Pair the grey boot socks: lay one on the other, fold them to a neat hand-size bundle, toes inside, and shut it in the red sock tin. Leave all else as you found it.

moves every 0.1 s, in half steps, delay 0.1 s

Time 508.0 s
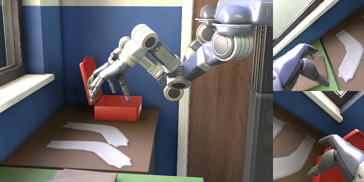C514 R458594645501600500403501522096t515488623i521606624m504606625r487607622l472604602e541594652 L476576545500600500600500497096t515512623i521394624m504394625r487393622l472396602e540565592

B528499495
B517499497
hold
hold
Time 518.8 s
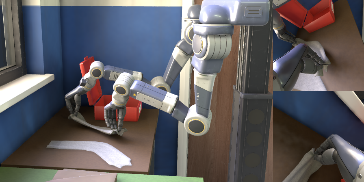C514 R427620647500600500403500524000t514538625i520551626m504550625r488547622l473549609e527592652 L482620601499600500536500407000t515463625i522449626m504450625r488453622l472451609e556600560

R504444444502494499500 L513446458500494500500
R504458431502492499500 L515460451500492500500e497498503
R504474425500490500500 L517476444500492500500e504502492
R505490420500490500500 L517492439500490500500e509508476
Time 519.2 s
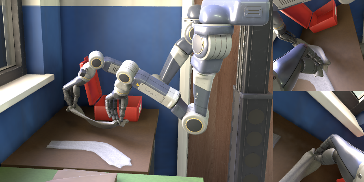C514 R428608635500600500402500519000t514538625i520551626m504550625r488547622l473549609e522590649 L484609592500600500541500409000t515463626i521449626m503450625r488453622l472451609e555600561

R505500416500490500500 L519500437499490498500
R504504412500490500500 L520504434499490498500
R503504417498490501500 L519506437500490500500
R504504425498490501500 L517506444500490500500
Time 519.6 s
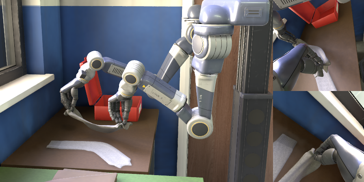C514 R428608617500600500401500511000t514538625i520551626m504550625r488547622l473549609e520588644 L488608578500600500547500412000t515463625i521449626m503450625r488453622l472451609e558602554

R507504439500492500500 L514504455500492500500
R505502458500494500500 L511504469
R502500476e493492498 L508502480500498500500
R501500489
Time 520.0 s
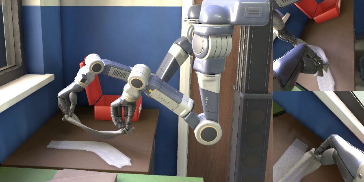C514 R429609603500600500400500505000t514538625i520551626m504550625r488547622l473549609e518587639 L491609568500600500552501415000t514463625i521449626m503450625r488453622l472451609e562604545

hold
hold
R503498501
hold
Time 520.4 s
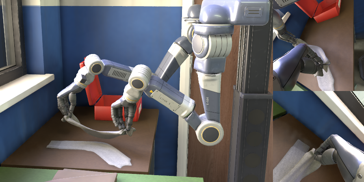C514 R429609602500600500400500505000t514538625i520551626m504550625r488547622l473549609e517586640 L491609567500600501553500415000t514463625i521449626m503450625r488453622l472451609e563603543

hold
R503500503 L503500501
hold
hold
L503500501
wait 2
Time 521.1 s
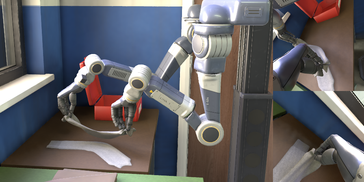C514 R429609602500600500400500505000t514538625i520551626m504550625r488547622l473549609e518586640 L491609568500600500552500415000t514463625i521449626m503450625r488453622l472451609e563603543

R502504499 L502506499
R501512497 L501512497
R498522494 L498522494
R497532491 L497534491
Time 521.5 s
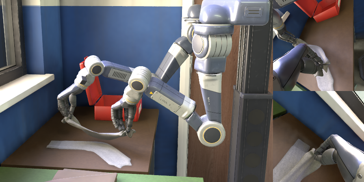C514 R429611602500600500400500505000t514538625i520551626m504550625r488547622l473549609e518587640 L491611567500600500552500415000t514463625i521449626m503450625r488453622l472451609e564604541

R494538487 L496540487
R492542484 L492542484500498500500
R491540480 L489540480
R489536480 L489538480
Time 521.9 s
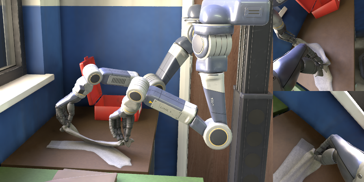C514 R427620598500600500400500505000t514538625i520551626m504550625r488547622l473549609e518587638 L489620564500600500553500415000t514463625i521449626m503450625r488453622l472451609e568603533

R489532479 L489534479
R489530480 L490532478
R489528480 L491530480
R490526482 L492528482
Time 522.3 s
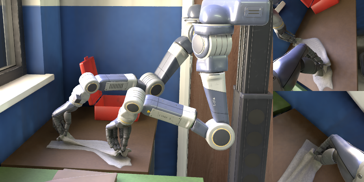C514 R424627594500600500400500505000t514538625i520551626m504550625r488547622l473549609e517586635 L487628559500600500553500415000t514463625i521449626m503450625r488453622l472451609e569603531

R493524485 L493524485
R496520489 L494518489
R497512492 L497512492
R498506494 L498508494
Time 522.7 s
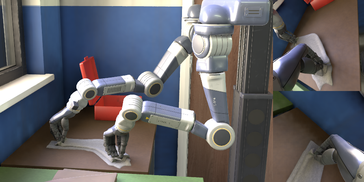C514 R422633590500600500400500505000t514538625i520551626m504550625r488547622l473549609e515584633 L485633556500600501553500415000t514463625i521449626m503450625r488453622l472451609e569603532

hold
R502500499
L503500501
hold
Rt502518493 Li499510496l500499500
Rt502509496i501497498m500503499r499506501l498506501 Lt501490496i500502499m500496499r499493501l498493501
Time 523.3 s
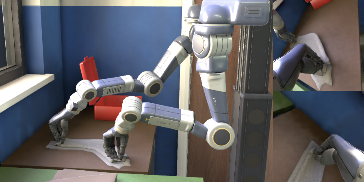C514 R422633590500600500400500505000t514538625i520551626m504550625r488547622l473549609e515583632 L484634556500600500553500415000t514463626i521449626m503450625r488453622l472451609e569603532

R503500501t501493499i502512501m500514501r499518501l497518501 Lt501508499i500487502m500483501r499481501l498479502
Rt501482500i501522500m501518501r499522501l499524500 Lt500520499i499477501m500472502r499473500l500472500
Rt501479500i500519500m501519500r500521500l501520499 Lt501524500i499473500m501479500r500480500l502478499
Rt500487500i499513499r501510498 Lt500515500i499480498m501486499r501491499
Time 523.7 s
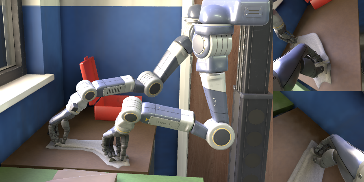C514 R422633590500600500400500505023t515528625i521566626m504565626r486567623l471570610e515583632 L484634555500600500553500415028t515475625i521436628m503429627r486430623l471427611e569603532

Rm500507500r501505498l501504499 Li500485496m501493499r501494499l501495499
Li501493498m500498500
Ri500501500r500501500l501501500 Li501500500
Li500503501
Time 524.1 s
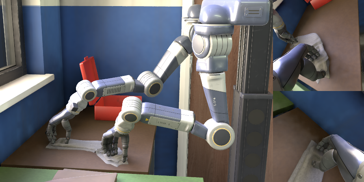C514 R422633590500600500400500505040t515519624i521574625m504574625r487575621l472576609e515583632 L484634556500600500553500415051t515485625i521418624m504420625r487422622l472419609e569603532

Lm500501500
L502500499
R501500502
R498500501 L504500499e500500494
R496498501 L506500498e501500489
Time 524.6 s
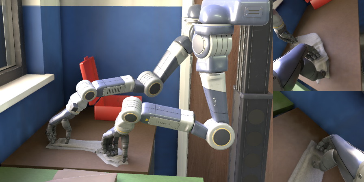C514 R422633590500600500400500505040t515519624i521574625m504575625r487575621l473577609e515583632 L484634555500600500553500415049t515485625i521421625m504421625r487421622l472419609e569603532

R496498501 L507500496
R496498501 L506500494
R496498501 L505500496
R496498501 L505500496
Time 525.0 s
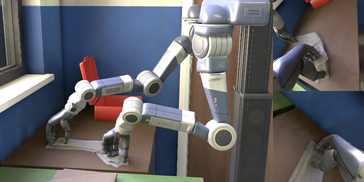C514 R421634590500600500400500505040t515519624i521574625m504575625r487575621l473577609e514582632 L485634554500600501553500415049t515485625i521421625m504421625r487421622l472419609e570603529

R496500501 L507500496
R496500501 L506500494
R496498501 L506500494
L506500494
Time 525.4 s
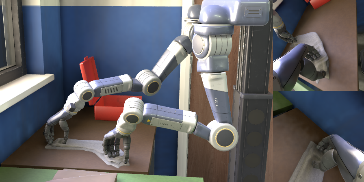C514 R420634590500600500400500505040t515519624i521574625m504575625r487575621l473577609e513581631 L486634553500600500553500415049t515485625i521421625m504421625r487421622l472419609e571603528

R496498501 L507498496m499501500
R496496501 L505496496
R498484501 L505486496
R501474502 L504476499
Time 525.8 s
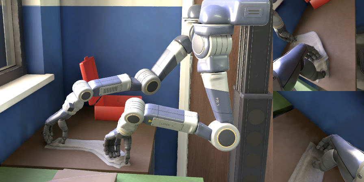C514 R418633590500600500400500505040t515519624i521574625m504575625r487575621l473577609e512580631 L487634552500600500553500415049t515485625i521421625m503422625r487421622l472419609e571602526

R501472502 L503474501m501499500
R503478503 L503478501
R503486501 L503486501
hold
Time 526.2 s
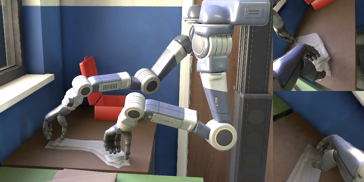C514 R418628590500600500400500505040t515519624i521574625m504575625r487575621l473577609e512580631 L487629551500600501553500415049t515485625i521421625m504422625r487421622l472419609e570603530

hold
hold
L499506504506502504500t500501500m500499500r500499500l500499500
L498512507511500507500
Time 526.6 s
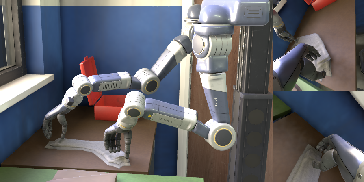C514 R418628590500600500400500505040t515519624i521574625m504575625r487575621l473577609e512580631 L487628552500600501553501415049t515485625i521421625m504421625r487421622l472419609e569603531

L499520504511500507500
R503498501 L499526504511500507500
L501524502
L501516502
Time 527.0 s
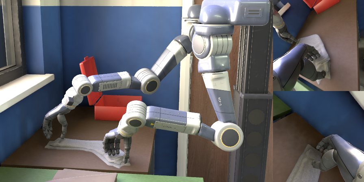C514 R418628590500600500400500505040t515519624i521574625m504575625r487575621l473577609e512580631 L486633553495599509553510416050t515486625i521421625m504420625r487420622l472418609e573602524

hold
L503506501
hold
Lt500499500
Lt500495500i500504500m500504500r500504500l500504500
R504494507 Lm500505500r500505500l500505500
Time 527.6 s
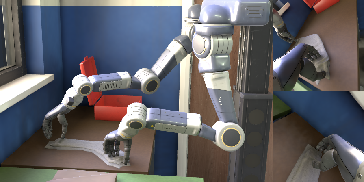C514 R418628590500600500400500505040t515519624i521574625m504575625r487575621l473577609e512580631 L486634553495599509553510416051t515486624i521421625m504420625r487420622l472418609e574601523

R511490513 L501504502t500495500i500505500m500505500r500505500l500505500
R519486525500498500500 L499504504503500501500t500495500i500504500m500505500r500505500l500505500
R527480535500496500500 L500506506i500504500m500505500r500505500l500505500
R532474546500496500500 L500506506503500503500t501495500i500504500m500505500r500505500l500505500
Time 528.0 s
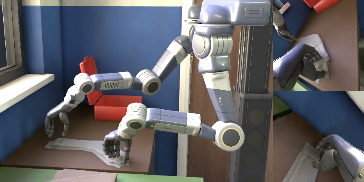C514 R420626593500600500400500504040t515519624i521574625m504575625r487575621l473577609e514582633 L485634553495599509553510416042t514483624i521426625m504426625r487427622l472424609e574601523

R536472549500496500500 L500506506t501495500i500504500m500505500r500505500l500505500
R538472550500496500500 L497506505504500501500t501495500i500504500m500505500r500505500l500505500
R539470552500496500500 L498506507504502501500t501495500i500504500m500505500r500505500l500505500
R537470553499494498500 L498506507t501495500i500504500m500505500r500505500l500505500
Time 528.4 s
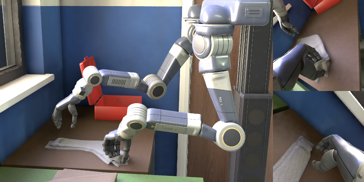C514 R428620603499600500400499501040t515519624i521574625m504575625r487575621l473577609e521589640 L485634554493599511553512416032t514479624i521431625m504433625r487433622l472431609e574601523

R536470551 L498506507503500503500t501495500i500504500m500505500r500505500l500505500
R538470550502496499500 L498506507t501495500i500504500m500505500r500505500l500505500
R538470550502496499500 L499506504503500501500t500496500i500504500m500505500r500505500l500506500
R538470550499496498500 L500506506504500501500t500496500i500504500m500506499r500505500l501506500
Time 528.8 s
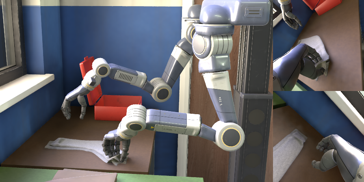C514 R435614614499600500400499498040t515519624i521574625m504575625r487575621l473577609e527593645 L484634555492599512552514416021t515474624i521437625m504439626r487440622l472438609e574601523

R537470553499496498500 L498504507t500496500i500504500m500506499r500505500l501506500
R539472552500494500500e520508523 L497504505503500501500t501496500i500504500m500505500r500505500l500506500
R538470550 L497504505503500503500t501496500i500504500m500504500r500506500l500505500
R538472549502496499500 L500504506t500496500i500504500m500505500r500506500l500506500
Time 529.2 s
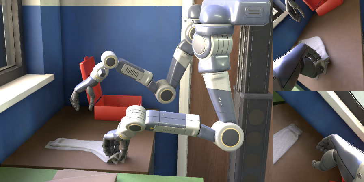C514 R443607626499600500400499494040t515519624i521574625m504575625r487575621l473577609e533596650 L483634556492599514552517416010t515469624i521442625m504446625r487446622l472445609e574602524

R534472545501496497500 L500504506503502501500t500496500i500504500m500505500r500505500
R528478539499496498500 Lt501496500i500505500m500505500
R521482531 L499504504t501495500i500505500
R516490522 L498500507500498500500t501499500i500506499
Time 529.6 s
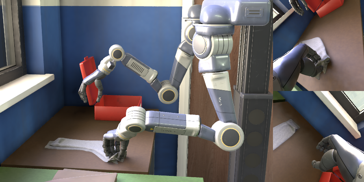C514 R451602636500600500400500492040t515519624i521574625m504575625r487575621l473577609e536597652 L483634557490598516552519416004t514467624i521446626m504450626r487452622l472451609e574602524

R512496517 L497494509i500506498
R515498518 L492480515499496498500t501490498i500504499m500503499
R521498525 L487464523497494497500t502484496i500505498m500504498
R526498533 L485452530495492497500t502480494i499507497m500506497
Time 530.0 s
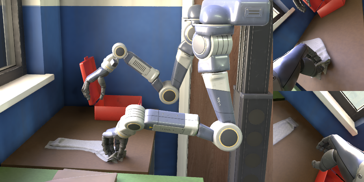C514 R453600640500600500400500491040t515519624i521574625m504575625r487575621l473577609e538598653 L482632559491598515553518417003t515468625i521450625m504451626r487453622l472451609e572602526

R529498537 L482446535495490497500i499509497
R526500533 L479446539494486496500
R522500526 L477448539494484496500
R514500516 L476452542494482496500t502482494e459492586
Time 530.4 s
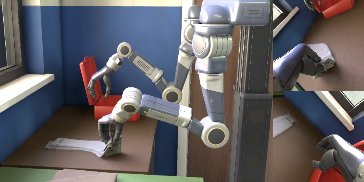C514 R459600647500600500400500491040t515519624i521574625m504575625r487575621l473577609e542599653 L477621567492599511560514421000t515466625i521449626m503451626r487453622l472451609e565604540

R507500508 L475456544494480496500e461486585
R504498505 L473460545494476494500
R503498501 L468466543494474494500
L459476541494472496500
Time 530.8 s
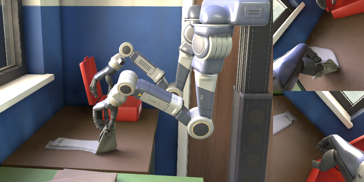C514 R460600650500600500400500491040t515519624i521574625m504575625r487575621l473577609e544600654 L471612576495600506572508431000t515466625i521450626m503451626r487453622l472451609e556601557

L454484539494470496500
L450494534496470495500
L447504531497470497500
L450518526497472499500
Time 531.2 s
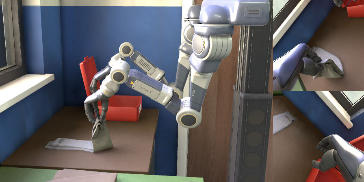C514 R460600650500600500400500491040t515519624i521574625m504575625r487575621l473577609e544600654 L461608584499600502586502448000t515466625i521450626m503451626r487453622l472451609e549596570

L453526518498474501500
L455534511498476501500e487484519
L458540508500478500500e489486516
L461544505501482502500e488490508
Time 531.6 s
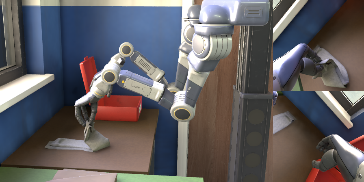C514 R460600650500600500400500491040t515519624i521574625m504575625r487575621l473577609e544600654 L450614589501600500594499467000t514466625i521450626m503451626r487453622l472451609e545591576

L463544504501484502500e487494504
L470542504501486502500e487494504
L475540502501488502500
L481536500501490502500
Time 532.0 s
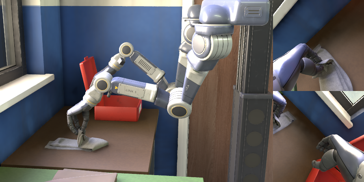C514 R460600650500600500400500491040t515519624i521574625m504575625r487575621l473577609e544600654 L442623590501600500598499479000t514466625i521450626m503451626r487453622l472451609e542589577

L485530501500494500500
L492520501500496500500
L496512499
hold
